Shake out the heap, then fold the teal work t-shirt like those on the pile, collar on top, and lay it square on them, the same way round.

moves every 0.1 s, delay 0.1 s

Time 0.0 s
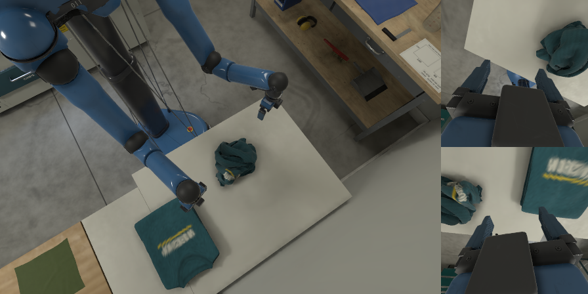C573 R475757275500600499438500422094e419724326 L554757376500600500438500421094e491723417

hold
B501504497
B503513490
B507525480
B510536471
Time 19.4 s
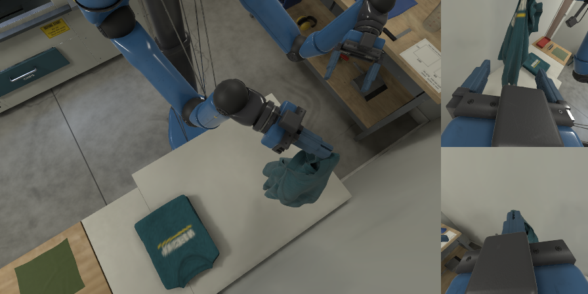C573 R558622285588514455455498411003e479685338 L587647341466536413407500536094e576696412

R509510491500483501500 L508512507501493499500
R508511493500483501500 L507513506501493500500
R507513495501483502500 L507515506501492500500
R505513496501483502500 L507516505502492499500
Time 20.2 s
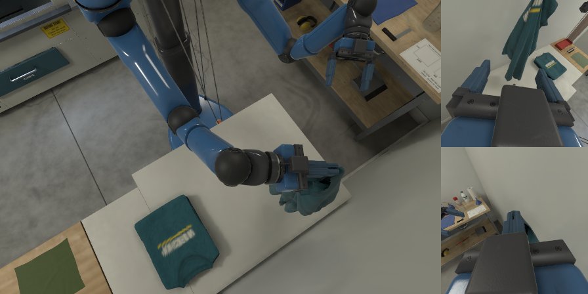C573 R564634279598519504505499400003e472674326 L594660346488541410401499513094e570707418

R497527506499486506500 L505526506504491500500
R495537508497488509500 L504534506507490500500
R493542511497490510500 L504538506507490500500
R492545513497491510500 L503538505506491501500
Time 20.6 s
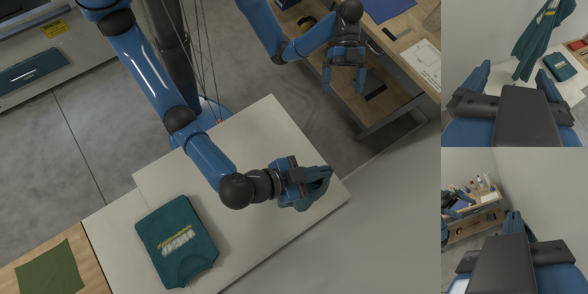C573 R563648281592529527528499404003e470671324 L597674349502548412400500497094e561716422

R491546514497491509500 L502538505506492501500
R491545514497492508500 L501537505506492500500
R490545514497493509500 L501536506506492500500
R490545515496493509500 L501536506506493501500
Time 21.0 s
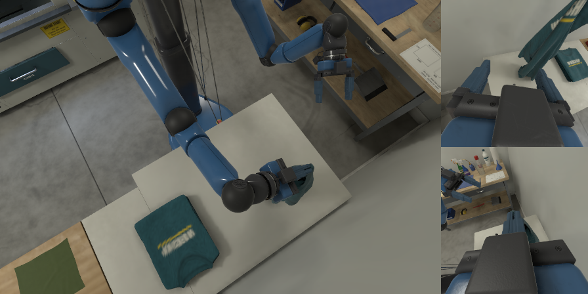C573 R560666287584541535539499408003e470676326 L598689350511554417401499486094e554722426

R489544516495495509500 L500535506507494502500
R489544516495498510500 L499534506508495502500
R488544516495498510500 L498533506508496503500
R488543517495498509500 L498533506508496503500
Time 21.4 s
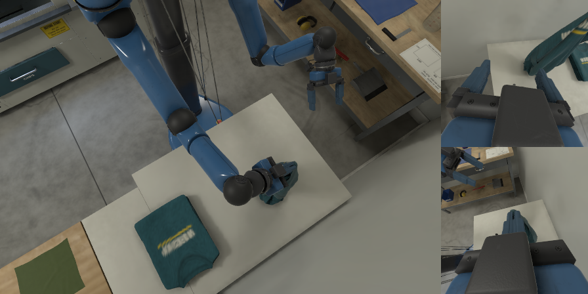C573 R555686293575555537545499411002e469687331 L598705353518563425403499477094e545727429

R487542518495499509500 L498533507509496503500
R487542519495499509500 L497531507509496503500
R487542519495498509500 L497530507508496502500
R486541520495498510500 L497530507508496502500
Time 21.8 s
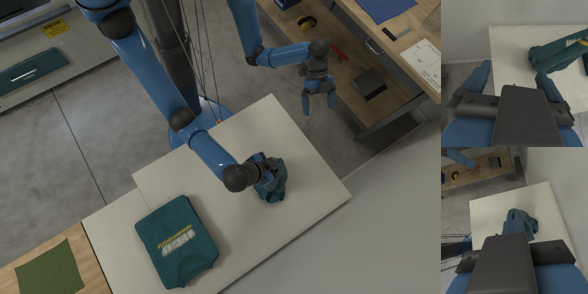C573 R550706301566568534547498412002e467699339 L597719356519573435404498470094e540730432

R485540520495499510500 L496529507508496503500
R485540521495498509500 L496528507508495503500
R485540521496498509500 L496528508508495503500
R485540521495499509500 L495526508508496503500
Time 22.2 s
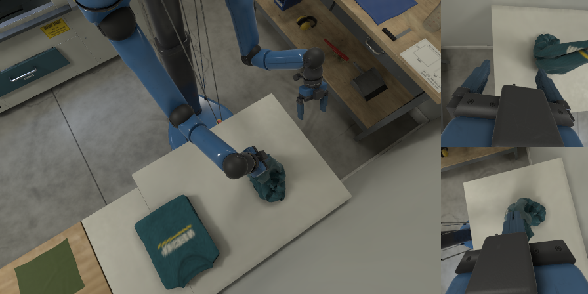C573 R543724310554579529549498413002e464710348 L596733359520581445407498464094e536732434

R484540520495499510500 L495526508509496503500
R484540521495498510500 L495525508509496503500
R485539521495498510500 L495524508508496503500
R485539521495499509500 L495523508508496503500
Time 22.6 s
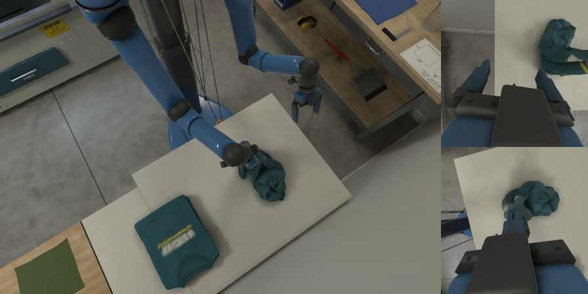C573 R536742319541588524551499414002e460719358 L593745362519589458409499458094e533733435

R484538521495500508500 L494522508508498504500
R484538522495500508500 L493522509508499504500
R484538522495500508500 L492521509508498504500
R484538522496500508500 L492521509508498504500
